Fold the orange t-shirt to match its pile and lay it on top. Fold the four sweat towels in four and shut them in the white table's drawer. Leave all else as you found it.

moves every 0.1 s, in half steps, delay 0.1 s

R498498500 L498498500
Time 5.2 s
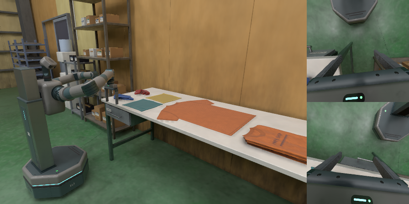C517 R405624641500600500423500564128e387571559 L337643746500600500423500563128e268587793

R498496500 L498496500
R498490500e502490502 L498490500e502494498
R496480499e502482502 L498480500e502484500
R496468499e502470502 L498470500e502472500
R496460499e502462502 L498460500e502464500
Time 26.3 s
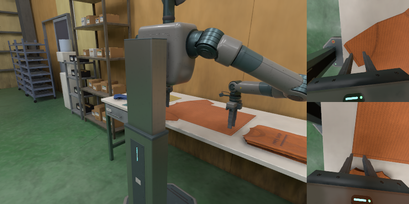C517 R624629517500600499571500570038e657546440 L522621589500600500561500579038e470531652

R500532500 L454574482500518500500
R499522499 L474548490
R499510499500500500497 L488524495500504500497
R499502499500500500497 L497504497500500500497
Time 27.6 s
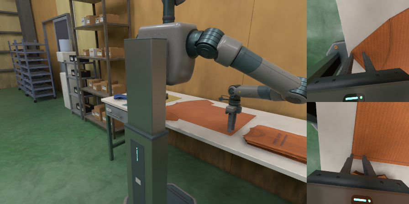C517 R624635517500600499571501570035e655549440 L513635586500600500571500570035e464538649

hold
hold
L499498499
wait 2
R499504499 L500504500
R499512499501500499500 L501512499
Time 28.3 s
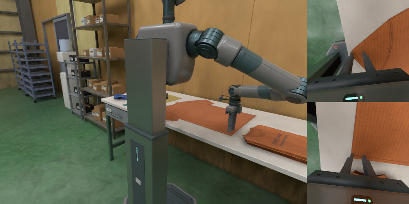C517 R625635517500600499571501570035e655549440 L512635586500600500571500570035e464538649

R499520499 L501520499
R499522499 L501522499
R499518499 L500516500
R499512499 L499508499
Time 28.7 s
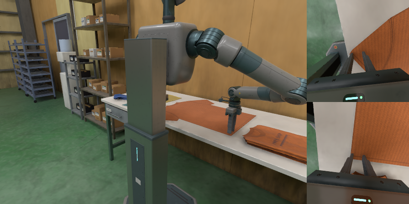C517 R625638517500600500571500570035e655550440 L513638586500600500571500570035e465540648

R499508499 L499504499
R499506499 L499504499
R499506499 L499504499
L499504499
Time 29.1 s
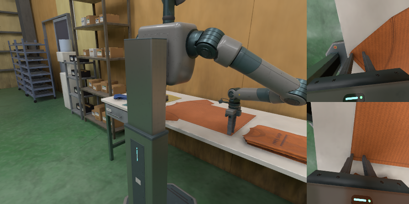C517 R625640517501600500571500570035e654551440 L513639586500600500571500570035e465541648

R499504499
hold
hold
L499500499
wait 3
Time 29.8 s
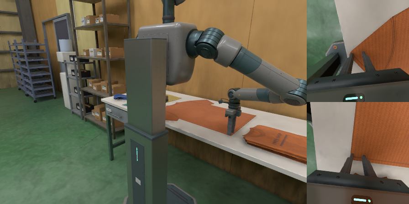C517 R625640517501600500571500570035e654551440 L513640586500600500571500570035e465541648

hold
L499502499
hold
R499502499
L499502499
hold
R499504499 L499504499
hold
R500502500500500500495 L500502500500500500495
R501502501 L501502501
R503504503500500500495 L503504503500500500495
R503504503 L504504504
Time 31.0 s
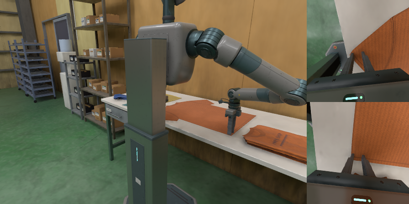C517 R625640517501600500571499570030e654551441 L513640586500600500571500570030e465541648

R503502503501500501496 L504502504501500501496
R504502504 L506502505
R504502504500500500494 L506504505501500499495
R504504504 L506504505501500499500
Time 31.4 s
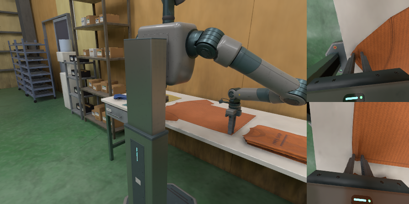C517 R625640518500600500571499570022e654551441 L514640586499600500571500570022e466541648

R503504503500500500496 L503502506501500499495
R503502503 L503502506
R506502503500500500496 L506502505500500500497
R506504503 L506504505
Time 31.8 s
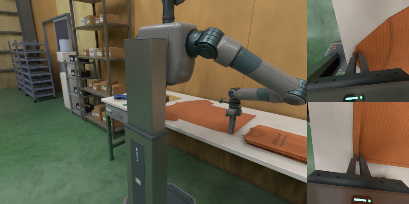C517 R626640519500600500571499570008e654551442 L514640587500600500571500570009e466540648

R506504503500500500497 L506504505500500500497
R504504504 L506502505
L506502505
R503502503
